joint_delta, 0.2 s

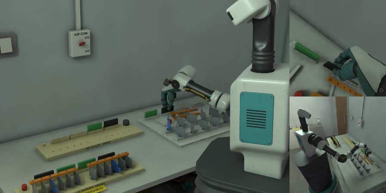R joints 28 44 78 27 -68 23, 538 -577 47, 3 -1 -100, 87 -50 3, 3, tips 15 37 124, 23 55 126, 6 55 125, -10 40 63, -21 40 56. Torso joints 278. Base. Camera -167 1217 822, 39 -85 -35, -90 -43 2

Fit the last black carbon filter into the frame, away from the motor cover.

R505507515504481505497t502517494i498491497m500491496r500500498l500501498 B500500500
